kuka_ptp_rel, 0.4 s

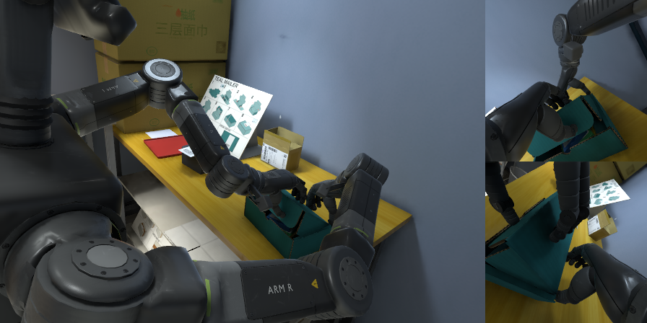R joints 79 15 -47 53 76 -75 -55, 677 -81 68, 14 -2 -99, 23 97 2, 65, tips 14 7 125, 21 87 126, 5 86 126, -12 87 121, -27 90 109. L joints 114 10 -117 108 25 -75 113, 568 -56 126, 50 -8 -86, -85 14 -51, 47, tips 15 -16 124, 21 -77 125, 4 -77 125, -12 -78 121, -27 -80 109. Torso joints 181. Base. Camera 23 -441 549, 62 66 -43, 76 -64 10

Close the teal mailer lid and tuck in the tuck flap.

R: PTP_REL {A1 0.01, A2 0.05, A3 0.01, A4 0.15, A5 -0.01, A6 -0.04, A7 0.10}
R: GRIP(64.3)
R: SET_thumb({thumb_x 1.3, thumb_y -0.1, thumb_z -0.3})
L: PTP_REL {A1 -2.74, A2 0.60, A3 0.97, A4 -0.21, A5 -2.19, A6 -0.93, A7 -1.03}
L: GRIP(44.0)
